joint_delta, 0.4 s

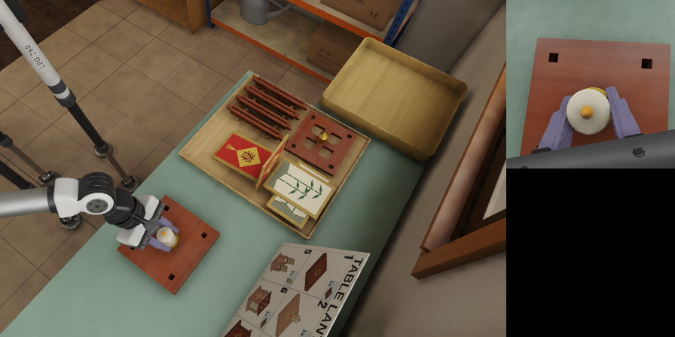R joints 39 99 -101 107 -105 53 41, 806 174 63, 42 27 -86, 56 -83 1, 37. Torso joints 641. Base. Camera 1081 175 875, -33 31 -89, 62 78 4

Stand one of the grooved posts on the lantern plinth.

R501498499500498498499522
